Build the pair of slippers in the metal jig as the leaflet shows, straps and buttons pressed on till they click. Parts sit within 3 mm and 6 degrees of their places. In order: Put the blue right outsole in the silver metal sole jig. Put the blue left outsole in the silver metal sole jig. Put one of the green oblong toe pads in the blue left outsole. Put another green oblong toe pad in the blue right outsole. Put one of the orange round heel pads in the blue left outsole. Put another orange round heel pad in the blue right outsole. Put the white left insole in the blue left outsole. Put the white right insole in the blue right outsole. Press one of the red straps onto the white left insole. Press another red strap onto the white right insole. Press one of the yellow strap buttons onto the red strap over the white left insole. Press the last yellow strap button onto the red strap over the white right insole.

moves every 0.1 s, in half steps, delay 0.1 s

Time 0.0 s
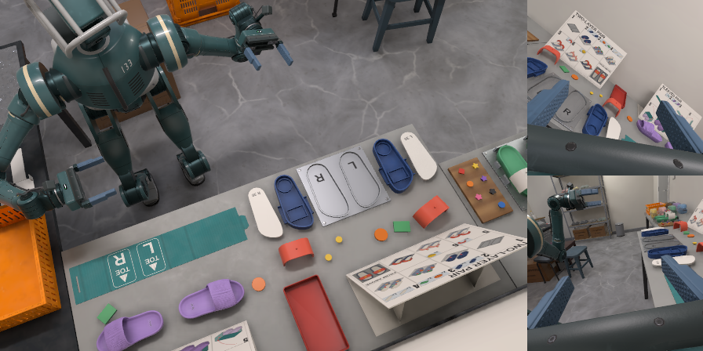C564 R375779393590507544544495410110e268804405 L497757468546507412421459455110e465823544

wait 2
L501498497498500501500
L502494493496498501500
L502492489495498504500
L502488482493498504500
L503484478491498505500
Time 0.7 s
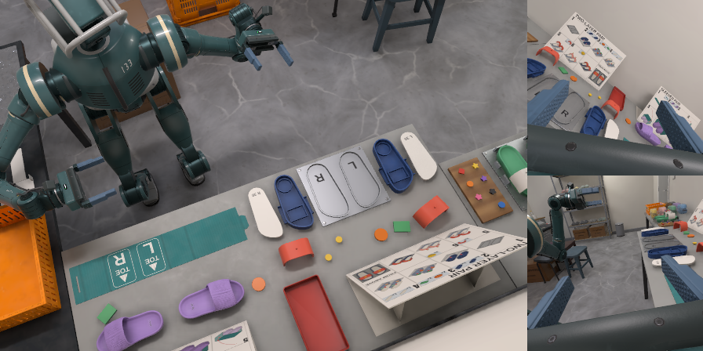C564 R375779393590507544544495410110e268804405 L497756466547505412422456455110e467822544

L504482473487498506500e514490487
L502478470486496507500e517490482
L501474466484496508500e521486482
L498470463482498508500e522482484
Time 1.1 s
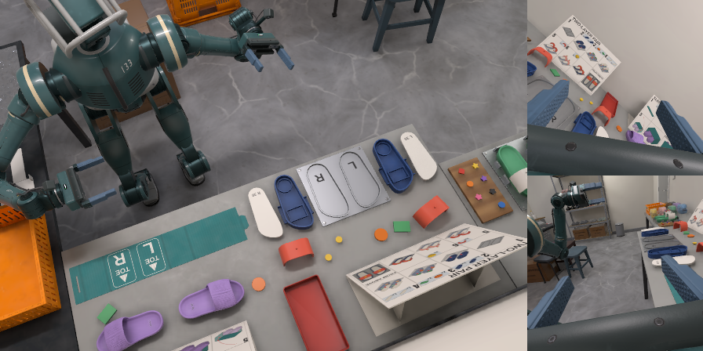C564 R375779393590507544544495410110e268804405 L498752460549500413425448458110e471819541

L495468460480500509500
L491464456477500508500
L486462454475500507500
L481460451475502507500
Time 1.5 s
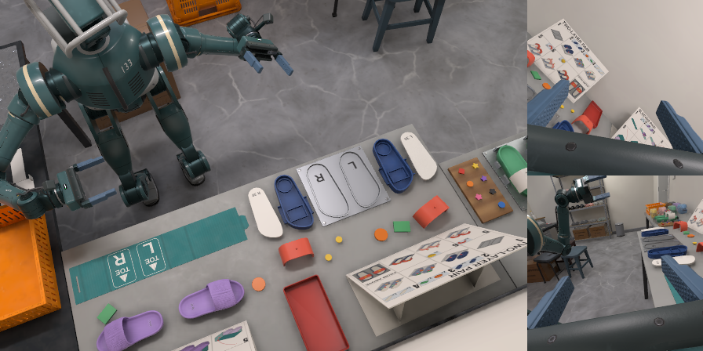C564 R375779393590507544544495410110e268804405 L497745452550490414429438466110e476814537

L474458450474506505500e526466485
L471458451472508503500e523462488
L462462452472512503500e521462488
L453464450473516501500e521460488
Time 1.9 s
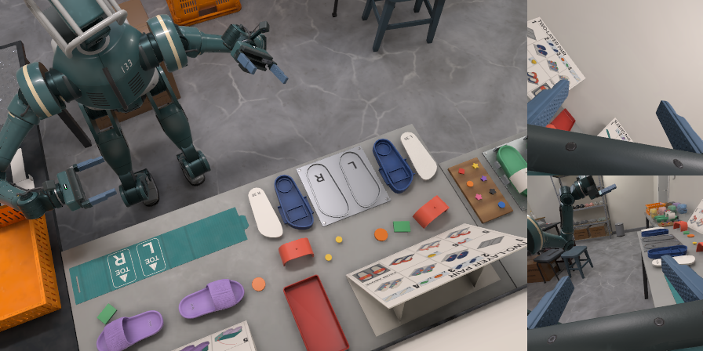C564 R375779393590507544544495410110e268804405 L491736441547475415430431482110e481806534

L447468450475520500500e520456491
L443474452477522500500e519454494
L438482454480526498500e517454494
L432492456484530497500e514454497
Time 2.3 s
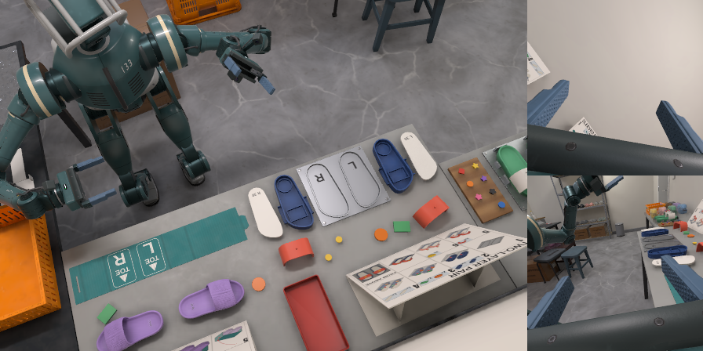C564 R375779393590507544544495410110e268804405 L480730431535460415429429504110e485797532

L427502459488534496500e511452507
L418510463490540495500e509454508
L404518467495550491500e506460506
L387526473501560485500e505472502
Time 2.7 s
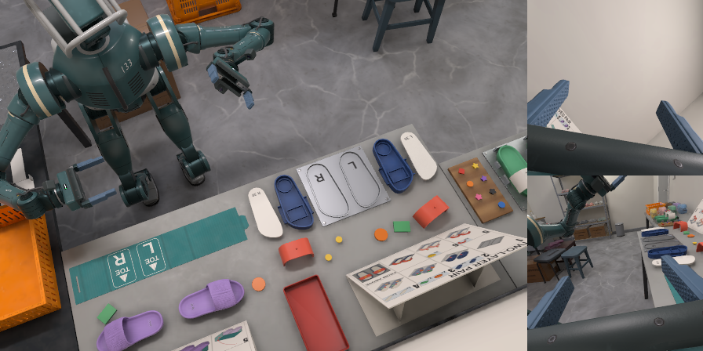C564 R375779393590507544544495410110e267804405 L464731423511452413431433529110e487788533

L372534484507566478500e504486492
L366544493514566474500e506502481
L374556501521562469500
L388566507524554466500e505512473
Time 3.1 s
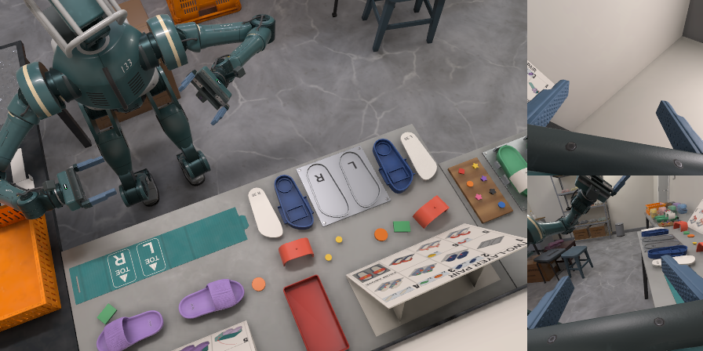C564 R375779393590507544544495410110e268804405 L438739420465460416440440554110e488787530

L400576511529548462500e504512467
L418588509535540461500e504510463
L437592507536532458500e505508460
L458598506538522457500e504508461
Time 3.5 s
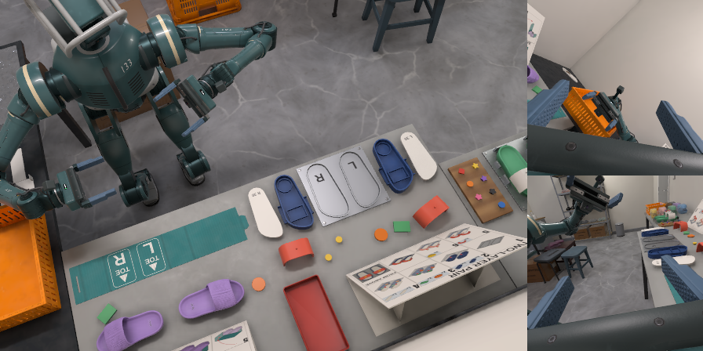C564 R375779393590507544544495410110e268804405 L419755422432491427443443559110e489789523

L476600504540512457500e504506461
L494598502540504457500e501500460
L510594499540498457500e504496463
L525586498538492457500e502494461
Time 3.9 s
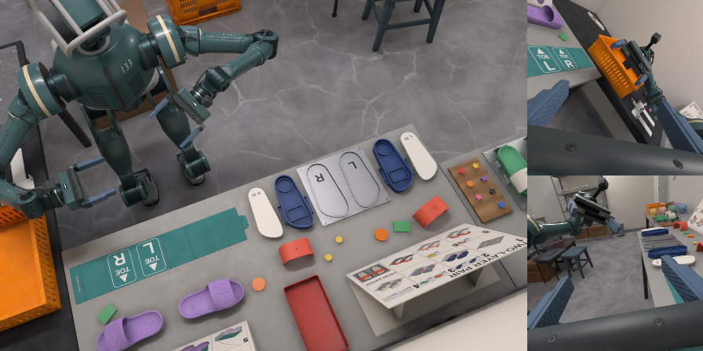C564 R375779393590507544544495410110e268804405 L415773422430527434432446550110e489789517

L539578495536486458500e502494463
L547564495533480459500e500492462
L554554496527478461500e500492468
L556542498524474464500e501492472
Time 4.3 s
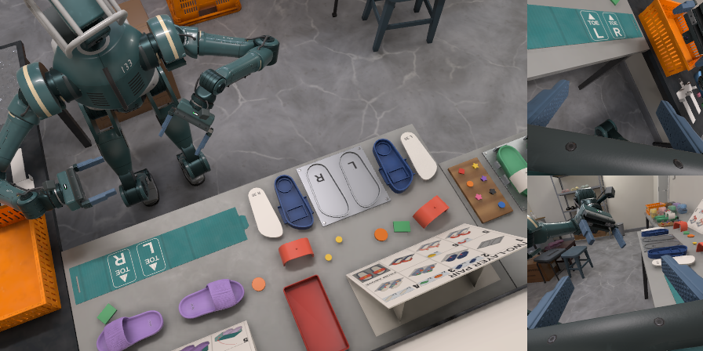C564 R375779393590507544544495410110e268804405 L423791421453565441412461528110e490788508

L558534497521472468500
L556524498517472471500
L552516499514474474500
L549510500513474477500
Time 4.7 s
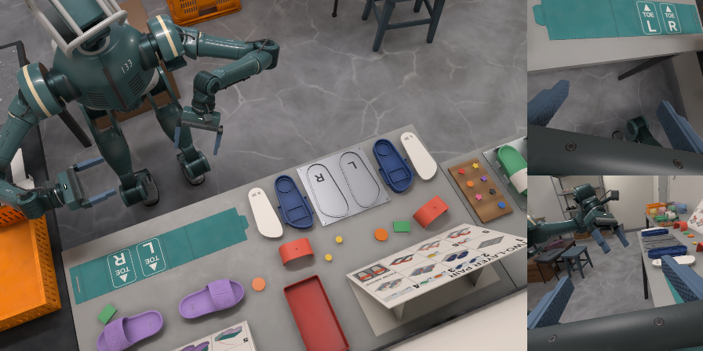C564 R375779393590507544544495410110e268804405 L435797421480581444402480505110e490785503

L544504500509476478500
L539500502506480481500
L532500502504482486500e498500488
L526498502503486490500
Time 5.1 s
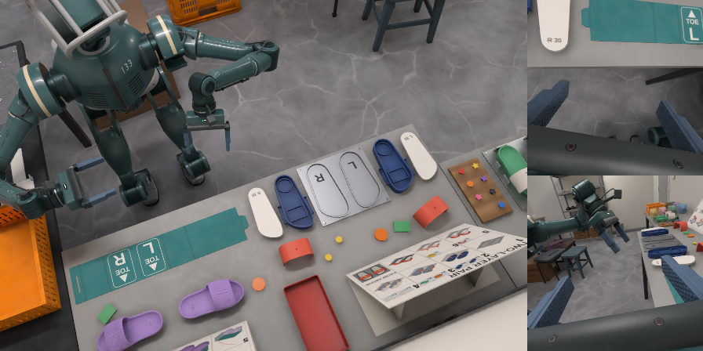C564 R375779393590507544544495410110e268804405 L444798421501585448401495488110e489783500

L518498502504490492500
L511498501502494493500
L504500501
hold
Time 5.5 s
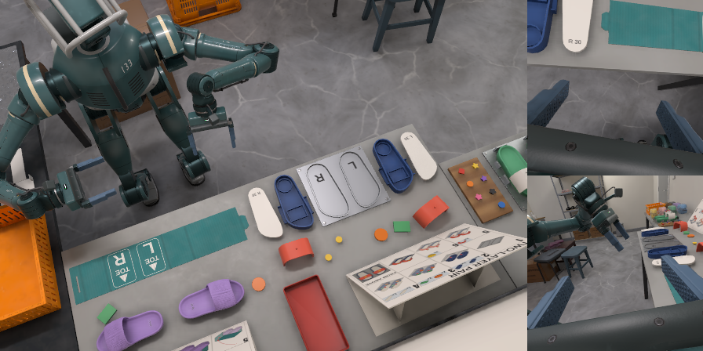C564 R375779393590507544544495410110e268804405 L448798421509586449402500482110e489783498

hold
hold
R500496500 L500496500
R500482500e500482500 L500482500e499484498
R500466500e500464500 L500466500e500466500
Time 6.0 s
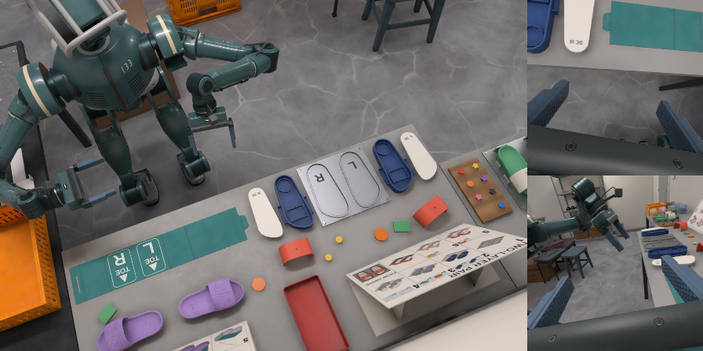C564 R375779393590507544544495410110e268804405 L448797421510586449402500482110e489783498

R500452500e500454500 L500452500e499454498
R500446500e501452497 L500446500e501452496
R500448500e501454497 L500448500e499454496
R500456500e500456500 L500456500e500456500
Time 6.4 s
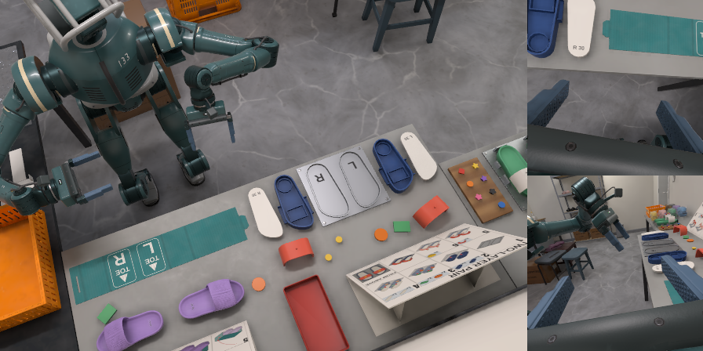C564 R375768393590507544544495410110e268793405 L448787421510586449402500482110e489772498

R500458500e500458500 L500458500e500456500
R500458500e500460500 L500460500e500458500
R500462500e500460500 L500462500e500460500
R500470500e499464503 L500470500e499464504
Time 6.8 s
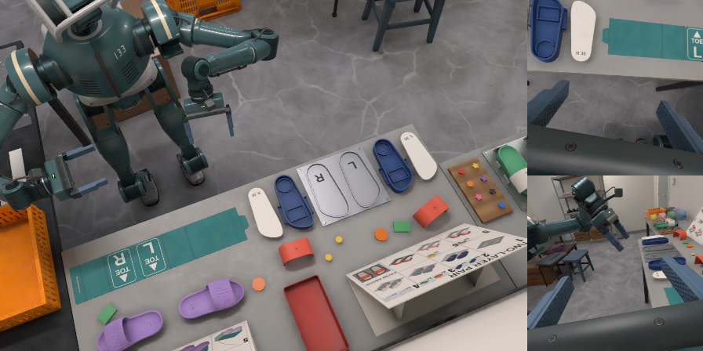C564 R375759393590507544544495410110e268784405 L448778421510586449402500482110e489764498

Re498478505 Le499478504
hold
hold
hold
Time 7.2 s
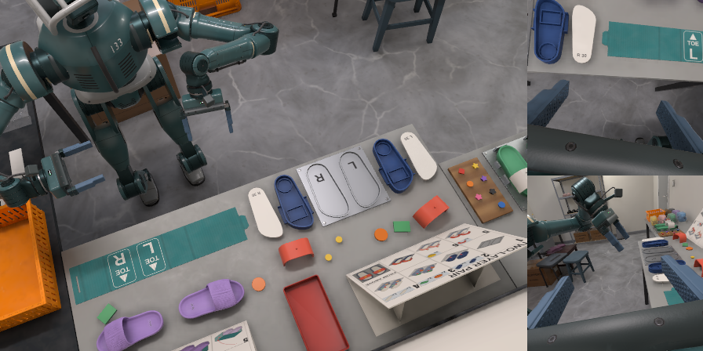C564 R375757393590507544544495410110e268781405 L448775421509586449402500482110e489761498

hold
L500498500
B501502500
B502505499
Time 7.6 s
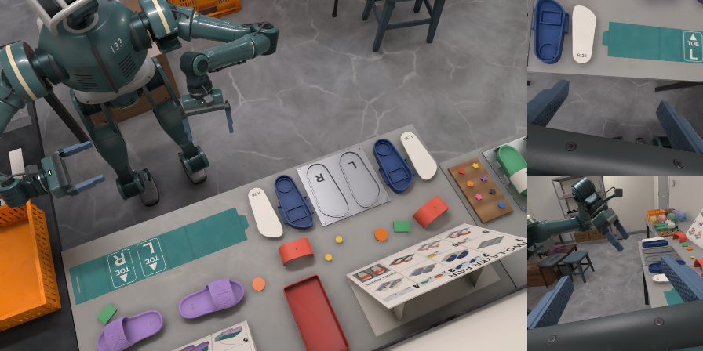C564 R375757393590507544544495410110e268782405 L448775421510586449402500482110e489761498

B504508499
B507512499
B509516498
B510519497
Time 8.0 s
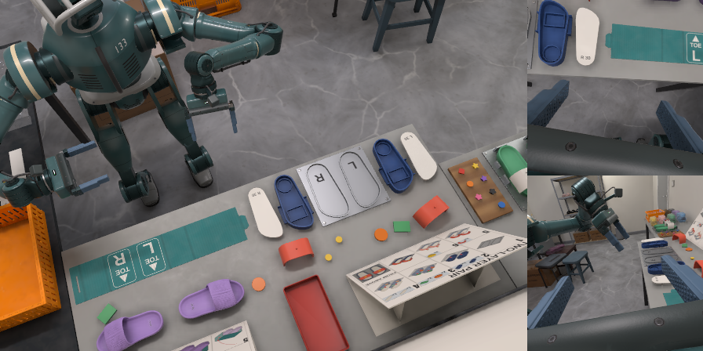C564 R380757392590507543544495410110e273782405 L453775420509586449402500482110e495761497

B511522497
B513524497
B515528497
B516530496
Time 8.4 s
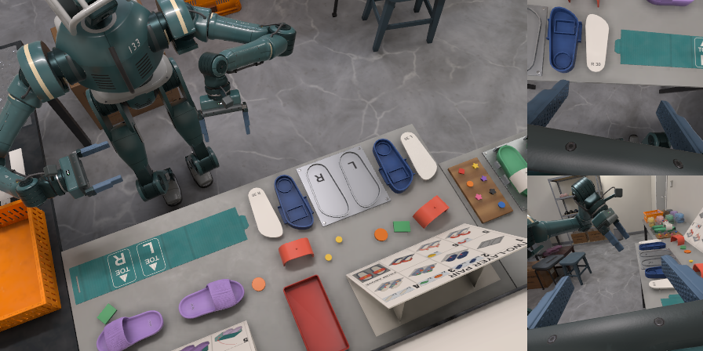C564 R389757392590507542543495410110e280782406 L462775419509586449401500483110e502761496

B517532496
B518534496
B519536496
B520538495
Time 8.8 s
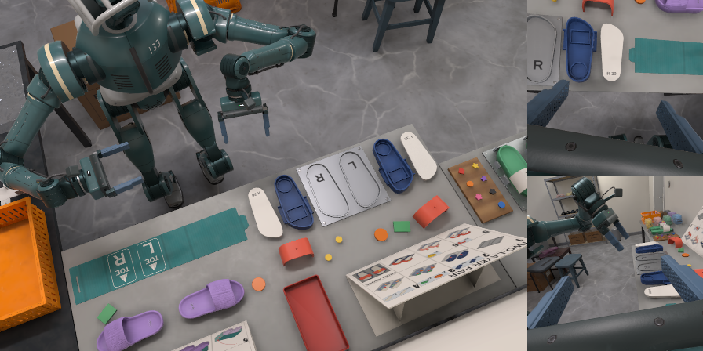C564 R405757390591507541542495409110e298782406 L479775417508586449401500484110e522761493

B521540495
B522540495
B522540495
B522540495
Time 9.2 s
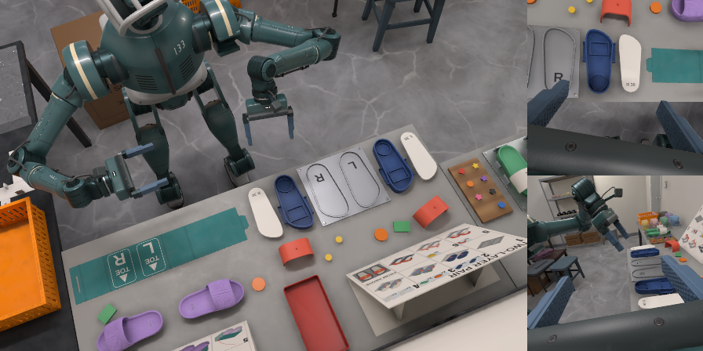C564 R423757389591507540540495409110e315782405 L496775414507586449401500486110e540761490

B521541495
B521541495
B521540495
B521539495
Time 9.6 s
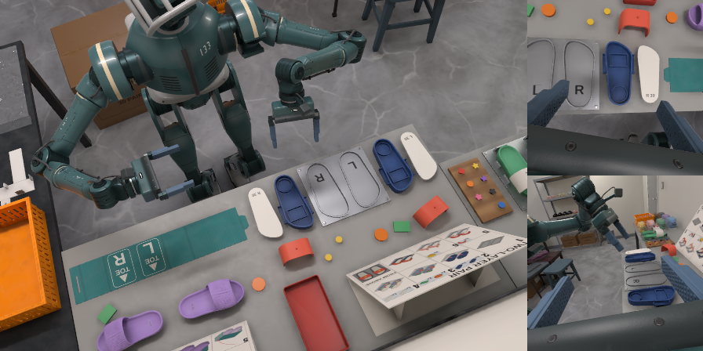C564 R440757387592507539539495408110e333782405 L514775411507586449401500487110e559761486

B521537495
B520536495
B518534496
B517532496
